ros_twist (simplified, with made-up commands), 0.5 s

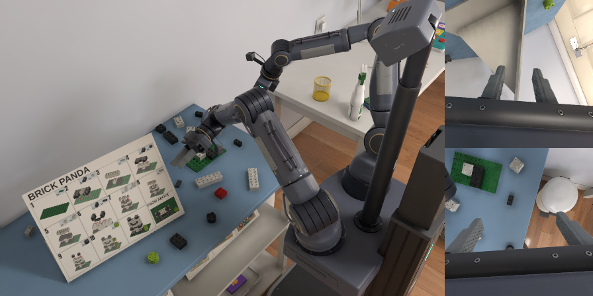R 509 -82 220, 37 13 -92, 33 -95 -1, 110. L 537 283 145, -1 95 -30, -85 14 50, 40. Base. Camera -312 936 1193, 51 -52 -68, -73 -68 -3

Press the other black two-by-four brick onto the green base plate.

right_twist: {linear: {x: 0.000, y: 0.000, z: 0.000}, angular: {x: 0.00, y: 0.00, z: 0.00}}
right_gripper: {position: 0.110}
left_twist: {linear: {x: 0.000, y: 0.067, z: -0.022}, angular: {x: 0.00, y: 0.00, z: 0.00}}
left_gripper: {position: 0.040}
cmd_vel: {linear: {x: 0.000, y: 0.000}, angular: {z: 0.000}}
